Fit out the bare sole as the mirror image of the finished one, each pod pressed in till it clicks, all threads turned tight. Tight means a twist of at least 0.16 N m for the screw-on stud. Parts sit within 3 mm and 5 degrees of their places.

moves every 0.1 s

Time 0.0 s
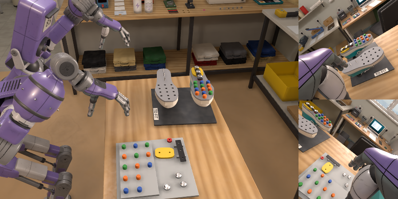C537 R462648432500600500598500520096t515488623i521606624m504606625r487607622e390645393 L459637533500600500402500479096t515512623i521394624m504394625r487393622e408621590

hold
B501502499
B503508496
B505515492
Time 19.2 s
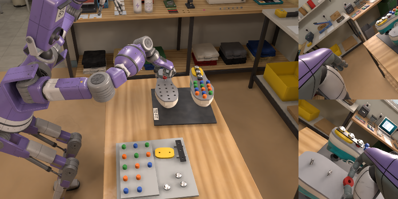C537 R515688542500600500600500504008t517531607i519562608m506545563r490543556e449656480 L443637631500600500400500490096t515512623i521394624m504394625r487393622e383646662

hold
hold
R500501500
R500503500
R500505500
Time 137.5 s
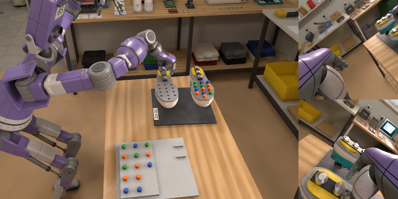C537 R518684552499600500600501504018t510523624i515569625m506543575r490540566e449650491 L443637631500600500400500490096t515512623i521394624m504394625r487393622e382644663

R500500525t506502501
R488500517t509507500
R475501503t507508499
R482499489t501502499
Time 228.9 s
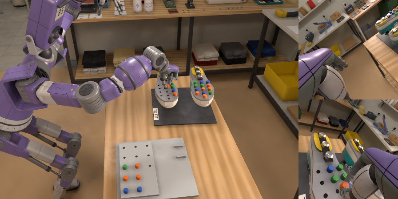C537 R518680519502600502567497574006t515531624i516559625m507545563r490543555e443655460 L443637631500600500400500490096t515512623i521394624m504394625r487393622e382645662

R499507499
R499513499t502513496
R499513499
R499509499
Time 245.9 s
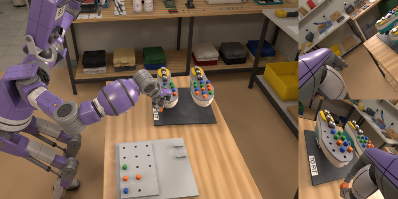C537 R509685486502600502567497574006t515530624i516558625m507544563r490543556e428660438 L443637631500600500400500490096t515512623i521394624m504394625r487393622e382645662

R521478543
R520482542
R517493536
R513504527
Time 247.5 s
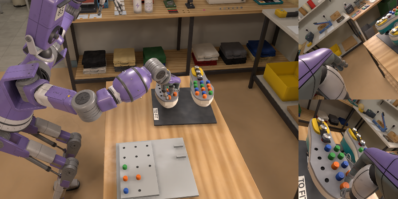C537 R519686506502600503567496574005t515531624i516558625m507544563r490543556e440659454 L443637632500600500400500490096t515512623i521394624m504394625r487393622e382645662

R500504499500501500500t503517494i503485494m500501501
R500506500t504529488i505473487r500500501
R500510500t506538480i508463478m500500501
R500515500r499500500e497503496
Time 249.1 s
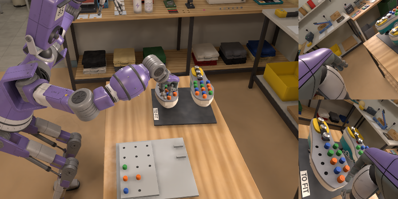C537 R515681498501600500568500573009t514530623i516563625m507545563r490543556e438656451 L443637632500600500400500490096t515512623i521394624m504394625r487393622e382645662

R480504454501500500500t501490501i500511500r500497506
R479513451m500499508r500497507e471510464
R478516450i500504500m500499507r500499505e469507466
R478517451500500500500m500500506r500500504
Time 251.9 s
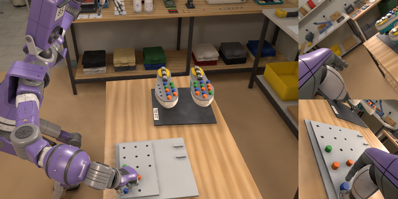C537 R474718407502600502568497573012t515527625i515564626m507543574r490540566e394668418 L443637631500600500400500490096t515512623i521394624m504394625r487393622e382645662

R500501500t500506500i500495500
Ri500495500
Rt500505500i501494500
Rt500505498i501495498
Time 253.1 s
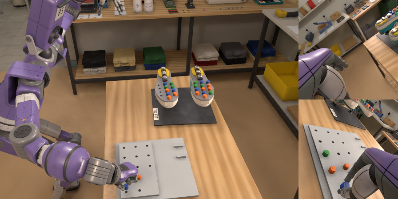C537 R475712408502600502568497573005t515532624i516559625m507544567r490541559e394667418 L443637631500600500400500490096t515512623i521394624m504394625r487393622e382645662

R509483537m500500497r500501497
R512484547
R512484549t502513496m500500497r500501498e500496499
R512484549e504496500
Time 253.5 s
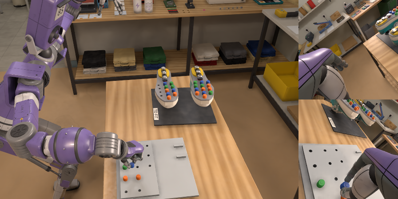C537 R480705428502600502568497573005t515532624i516559625m507544564r490542557e393666418 L443637632500600500400500490096t515512623i521394624m504394625r487393622e382645662

R512484549501499499500e508498502
R513483550m500501499r500501499e514498503
R513483550
R512484548
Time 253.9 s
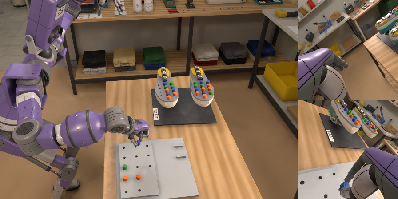C537 R486698450503600502567497574005t515532624i516559625m507545563r490543556e398665419 L443637631500600500400500490096t515512623i521394624m504394625r487393622e382645662

R512484549
R512484548
R513483550
R513484549e528493515
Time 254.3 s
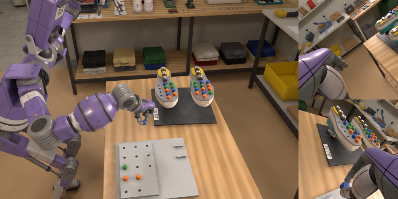C537 R491690472503600502567497574005t515532624i516559625m507545563r490543555e409664424 L443637631500600500400500490096t515512623i521394624m504394625r487393622e382645662

R512484549e528490517
R512483548
R512484550
R513484550
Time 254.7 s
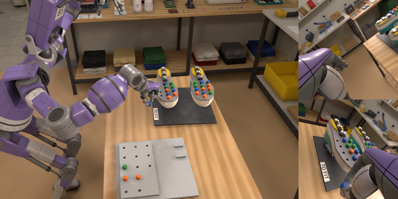C537 R497683494503600502567497574005t515532624i516559625m507545563r490543555e422661433 L443637631500600500400500490096t515512623i521394624m504394625r487393622e382645662

R512485549
R512486551
R513490551e526487532
R513495551
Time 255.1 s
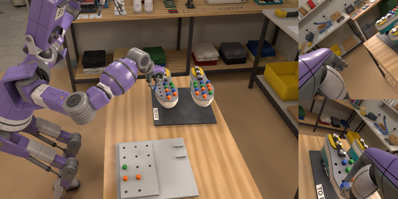C537 R503678516502600502567497574005t515532624i516559625m507545563r490543555e435656447 L443637632500600500400500490096t515512623i521394624m504394625r487393622e382645662

R512500549
R511505543
R509508532
R505505518
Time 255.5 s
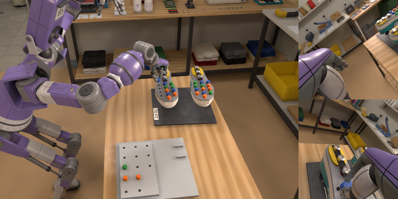C537 R507680533502600502567497574005t515532624i516559625m507545563r490543555e443655460 L443637632500600500400500490096t515512623i521394624m504394625r487393622e382645662

hold
hold
hold
R500507499
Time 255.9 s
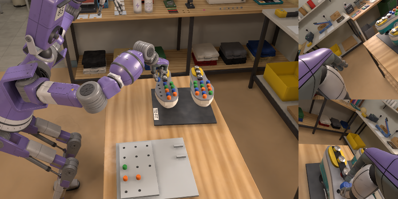C537 R507680533503600502567496574005t515532624i516559625m507545563r490543555e443655461 L443637631500600500400500490096t515512623i521394624m504394625r487393622e382645662

R500513499
R500513499
R500510499
R500507500
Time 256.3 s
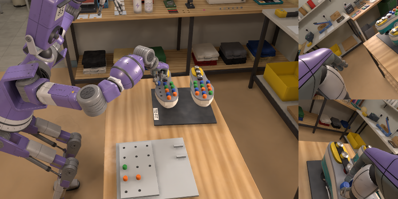C537 R507685533503600502567496574005t516532624i516559625m507545563r490543555e443658460 L443637631500600500400500490096t515512623i521394624m504394625r487393622e382645662

R500505500
R500503500
hold
hold
R500503500t503523492i504477491m500500501r500499501
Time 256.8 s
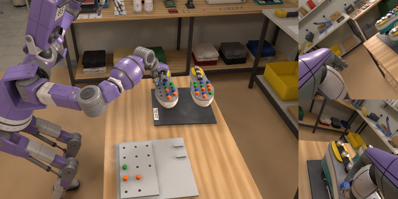C537 R507686533503600503567496574005t516532624i516560625m507545563r490543555e443658460 L443637632500600500400500490096t515512623i521394624m504394625r487393622e382645662

R500505500t505535484i507466482
R500510500t505539480i508462478e499500498
R500515500500500501500e499503498
R500518500m500500499r500501500
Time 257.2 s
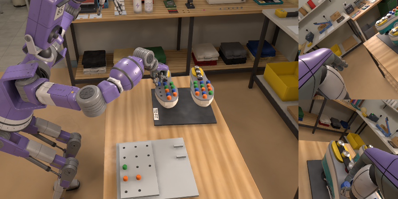C537 R507687533504600503567495574003t515534624i516559625m507545563r490542556e443658459 L443637631500600500400500490096t515512623i521394624m504394625r487393622e381644663

R500521500t505538480
R500521500
hold
hold
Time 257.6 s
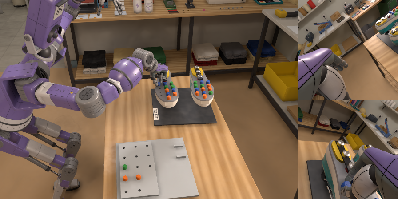C537 R507687533504600504568494573003t515534623i516559625m507545563r490543556e442659459 L442637631500600500400500490096t515512623i521394624m504394625r487393622e381644663

R501510500497500503500t503521492i504479491
R501501500496500505500t500501500i500499500
R501496501t500499500i499501500
R499490499t499499500i498501500
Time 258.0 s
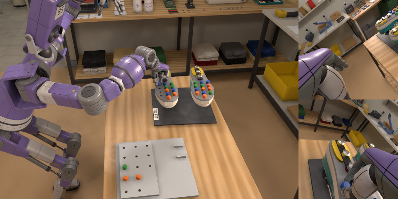C537 R508687533500600501568500574007t515531624i516561626m507545562r490543556e444657461 L443637632500600500400500490096t515512623i521394624m504394625r487393622e381644663

R497481487t500500499i499502499
R495477473t500498500i500502500
R493485460t500492500i499508500m500499505r500498504
R491496452t500490500i499510500m500499504r500499505e481500466
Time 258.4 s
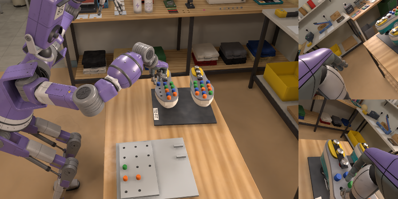C537 R505679523500600501568499574010t515529624i515564625m507544564r490543557e440655455 L443637632500600500400500490096t515512623i521394624m504394625r487393622e381644663

R490503448500500500500t500492501m499499507r500499505
R490504449i500504500m499500506r500499505
R490506450500500500500m499500506r500499504
R491511449500500500500m500499503r500499503
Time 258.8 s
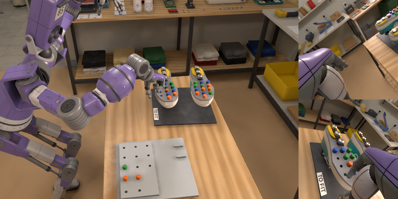C537 R501681500501600501568499573022t515521625i515573625m506543572r490541564e429658440 L443637632500600500400500490096t515512623i521394624m504394625r487393622e382645662

R491515450m500500502r500499502
R491518451500500500500e473507476
R491519452m500501501
R491519451
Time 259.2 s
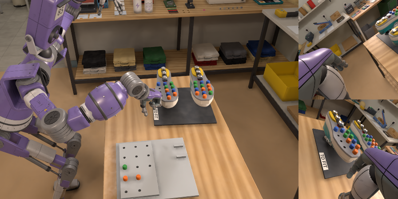C537 R496688478501600501568498574022t515521625i515573625m506543573r490540566e417662429 L443637631500600500400500490096t515512623i521394624m504394625r487393622e382644662

R491520451500500500500
R491519451
R491519451
R490519451500500500500
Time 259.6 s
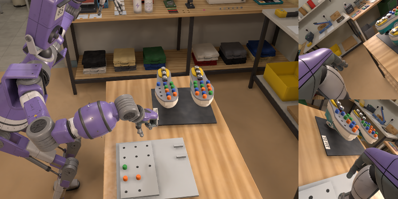C537 R492697456502600502568498574022t515521625i515573625m506543574r490540566e407665423 L443637632500600500400500490096t515512623i521394624m504394625r487393622e382645662

R491519453
R491520452500500500500
R491520452
R491519453500500500500
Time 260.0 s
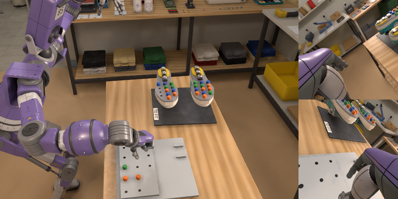C537 R488705435502600502568497574022t515521625i515573625m506543574r490540566e401667420 L443637632500600500400500490096t515512623i521394624m504394625r487393622e382645662

R493520460
R494519470500500500500
R497512483
hold
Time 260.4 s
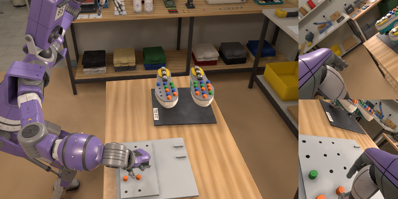C537 R485712422502600503567496574022t515521625i515573625m506543574r490540566e400669420 L443637631500600500400500490096t515512623i521394624m504394625r487393622e382645662

hold
hold
R500508500t500504500i500497500
R500515500t500506500i500495500
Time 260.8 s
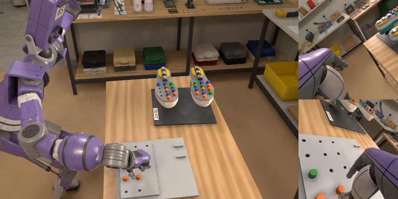C537 R485714422502600503567497574021t515522625i515572625m506543574r490540566e400669420 L443637632500600500400500490096t515512623i521394624m504394625r487393622e382645662

R500514500t500506500i500495500e497499500
R500509500t500505500i500495500
R500504500t500505500i500495500
Rt500505500i500495500
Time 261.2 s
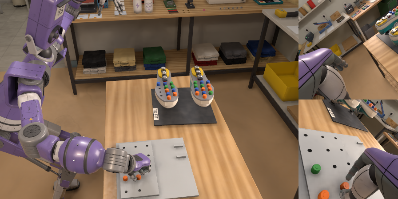C537 R485718422502600503567497574011t515529625i515566626m506543574r490540566e400669420 L443637632500600500400500490096t515512623i521394624m504394625r487393622e382644662

R500501500t500505500i500495500
Rt500505500i500495500
Rt500500499i500495500
Rt500504499i500497499
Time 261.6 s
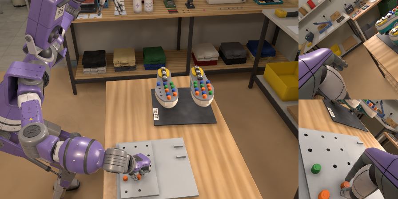C537 R485718422502600503568497574006t515531625i515561626m506544574r490540566e400669420 L443637632500600500400500490096t515512623i521394624m504394625r487393622e382644662

Rt501509497i501492497m500500498r500500498
Rt502515496i502489496m500500497r500500497
R500499500i502488496m500500497r500500497
R500497500t501514496m500500497r500500497
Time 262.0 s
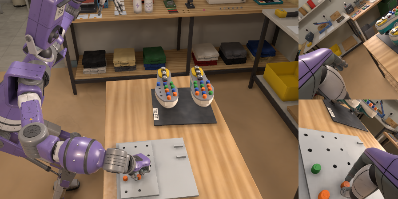C537 R485718422502600503567497574004t515533624i516561625m506544571r490540563e400669420 L443637631500600500400500490096t515512623i521394624m504394625r487393622e382644662

R500493500m500500497r500500497
R500487500m500500497r500500497
R501482503i502488496m500500497r500501497
R504481519
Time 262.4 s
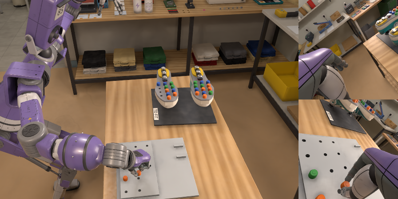C537 R486712423502600503568497574004t515533624i516561625m506544567r490541559e400668420 L443637631500600500400500490096t515512623i521394624m504394625r487393622e382644662

R508481538m500500497r500501497
R510481546
R510480548m500500497r500501498
R510480548
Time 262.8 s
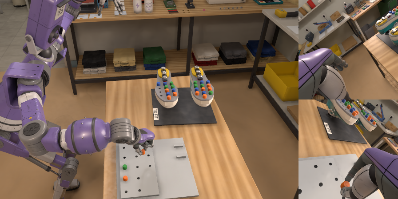C537 R490703443502600502568497574004t515533624i516561625m506544564r490542556e402667421 L443637631500600500400500490096t515512623i521394624m504394625r487393622e382644662

R511480549
R511480548e517495508
R510480549e520492510
R510480548e522492512
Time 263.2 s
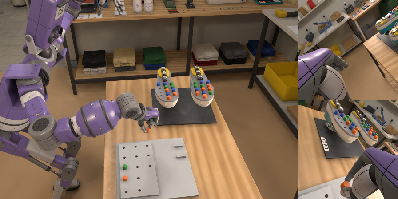C537 R495694465502600502568497574004t515533624i516561625m506544564r490542556e410665424 L443637631500600500400500490096t515512623i521394624m504394625r487393622e382644662

R510480549
R510480549
R511480549501500499500
R511481548
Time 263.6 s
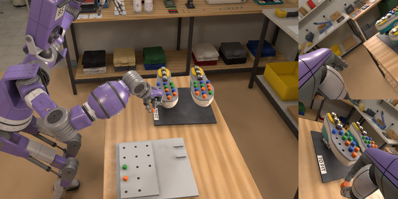C537 R500686486502600503568496574004t515533624i516561625m506544564r490542556e421662432 L443637631500600500400500490096t515512623i521394624m504394625r487393622e382645662

R510480548
R510482550e525486526
R511486551
R511492550
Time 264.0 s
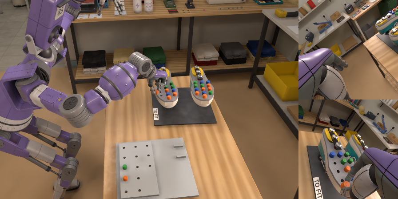C537 R505678508502600503568496574004t515533624i516561625m506544564r490542556e432657444 L443637632500600500400500490096t515512623i521394624m504394625r487393622e382644662

R511499550
R510505543
R507508533
R503506519
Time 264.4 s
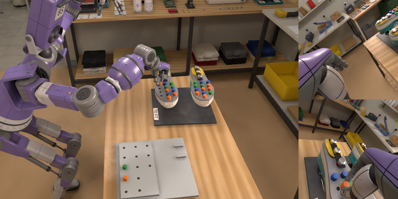C537 R508680526502600503568496574004t515533624i516561625m506544564r490542556e441656456 L443637632500600500400500490096t515512623i521394624m504394625r487393622e382645662

R501502505
hold
hold
R500506500
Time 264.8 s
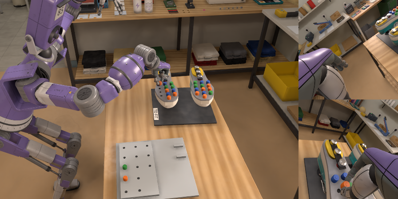C537 R509681526503600503568496574004t515533624i516561625m506544564r490542556e441656457 L443637631500600500400500490096t515512623i521394624m504394625r487393622e382645662

R499512499
R499512499e499501497
R500510499e499501497
R500507500
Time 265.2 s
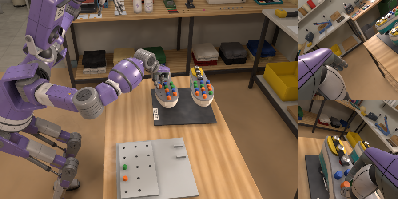C537 R508686526503600503568496574004t515533624i516561625m506544564r490542556e441657456 L443638632500600500400500490096t515512623i521394624m504394625r487393622e382645662

R500506500
Rt503513496m500501499r500501499
hold
hold
